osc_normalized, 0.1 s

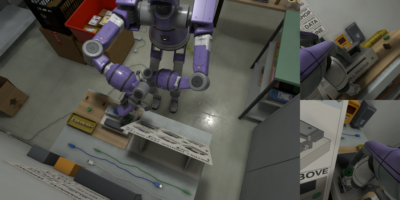R 549 -110 111, 1 0 -100, 57 -82 0, 11, tips 17 29 124, 16 65 125, 7 45 63, -10 43 56. L 447 -152 52, 46 -26 -85, -73 43 -53, 60, tips 15 -10 124, 24 -84 125, 6 -84 126, -10 -40 66. Base. Camera 887 151 1086, -43 -15 -89, -22 97 -6

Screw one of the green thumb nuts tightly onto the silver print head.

[0.006, 0.001, 0.003, 0.003, -0.006, -0.002, 1.00, 0.000, 0.000, 0.000, 0.000, 0.000, 0.000, 0.000, 0.000, 0.000, 0.000, 0.000, 0.000, 0.000, 0.000, 0.000, 0.000, 0.000, 0.000, -0.24, 0.000, 0.000, 0.000, 0.000, 0.000, 0.000, 0.000, 0.000, 0.000, 0.000, 0.000, 0.000, 0.000, 0.000, 0.000]
